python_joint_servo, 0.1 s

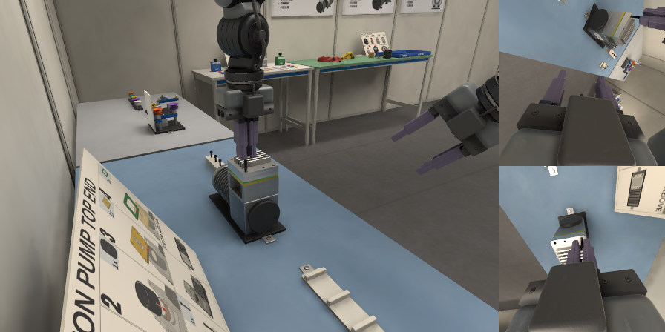R joints 85 2 -113 84 -67 -3 105, 436 21 207, 1 -1 -100, 92 -38 1, 9. L joints 52 85 -92 116 -36 22 115, 300 283 227, 0 -71 -71, 0 -71 71, 58. Torso joints 656. Base. Camera 854 408 434, -67 -61 -42, -66 75 -3
right.servo_j([1.485, 0.040, -1.970, 1.470, -1.169, -0.055, 1.828])
right.gripper.move(0.009)
left.servo_j([0.915, 1.482, -1.607, 2.021, -0.622, 0.386, 2.013])
left.gripper.move(0.058)
torso.move(0.656)
base.move(0.000, 0.000, 0.000)

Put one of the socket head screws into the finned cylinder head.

right.servo_j([1.482, 0.039, -1.972, 1.466, -1.166, -0.057, 1.826])
right.gripper.move(0.000)
